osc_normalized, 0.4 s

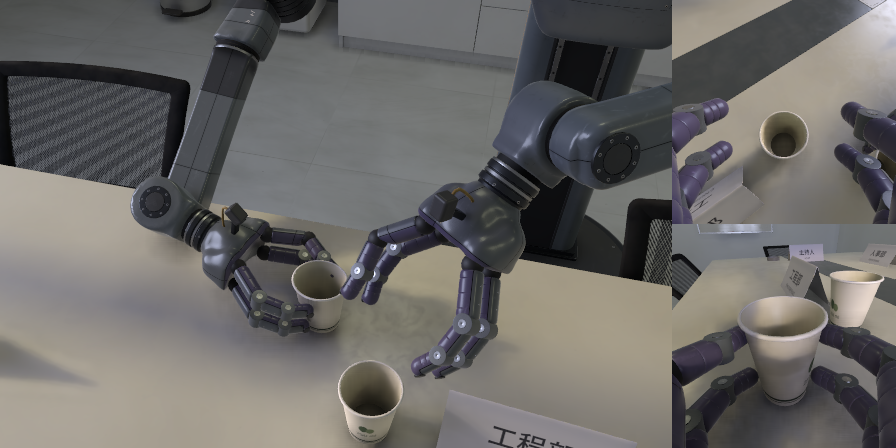R 644 -360 49, 25 95 -21, 97 -26 0, 58, tips 22 -39 176, 22 38 176, -22 35 175, -22 -35 175. L 765 -228 188, 55 -46 -70, -64 -77 -1, 102, tips 22 61 176, 22 -60 176, -22 -61 176, -22 61 176. Camera 1202 -185 773, -69 -18 -70, -25 97 0

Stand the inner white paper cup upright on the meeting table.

[0.000, 0.002, -0.015, 0.000, 0.000, 0.000, 0.42, 0.000, 0.000, 0.000, 0.000, 0.000, 0.000, 0.000, 0.000, 0.000, 0.000, 0.000, 0.000, -0.111, 0.092, 0.166, 0.000, 0.000, 0.000, -0.35, 0.000, 0.000, 0.000, 0.000, 0.000, 0.000, 0.000, 0.000, 0.000, 0.000, 0.000, 0.000]
